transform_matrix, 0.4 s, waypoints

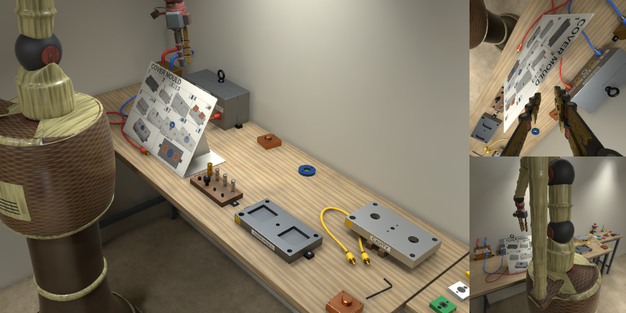R 543 -158 330, 2 -14 -99, 96 26 -2, 30. Base. Camera -1005 -1161 1058, 76 39 -53, 47 -88 2
matrix: -0.262 0.965 0.018 0.543 0.955 0.262 -0.135 -0.158 -0.135 -0.019 -0.991 0.330; gripper: 0.030
base: 0.000 0.000 0.000

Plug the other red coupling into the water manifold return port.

matrix: 0.111 0.992 -0.066 0.440 0.990 -0.117 -0.081 -0.109 -0.088 -0.057 -0.994 0.286
